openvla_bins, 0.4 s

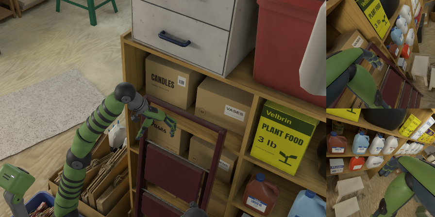R 187 461 1211, -3 74 67, 98 -12 17, 118, tips 15 -28 141, 23 110 144, 6 110 144. L -33 108 1477, -3 74 67, -98 12 -16, 118, tips 15 27 141, 23 -110 144, 6 -110 144. Camera 2702, 2 -74 -67

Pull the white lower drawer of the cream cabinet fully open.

129 110 112 128 128 128 255 128 128 128 128 128 128 128 128 128 129 111 112 128 128 128 255 128 128 128 128 128 128 128 128 128
